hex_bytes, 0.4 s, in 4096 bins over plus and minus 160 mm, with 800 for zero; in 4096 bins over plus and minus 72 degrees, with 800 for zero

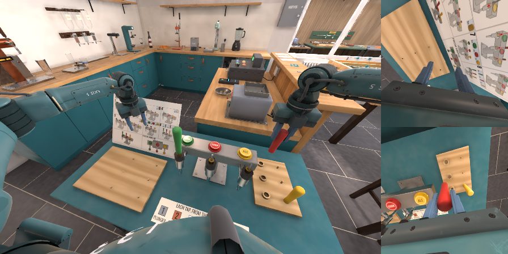R 323 322 328, 0 100 0, 96 0 -29, 29. L -248 381 466, 0 100 -1, 80 0 60, 54. Base. Head 11 40. Camera 592, 0 64 76, 100 0 0

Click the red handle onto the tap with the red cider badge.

5AB4396447FC806801FF480080080080080080082B800800800800800
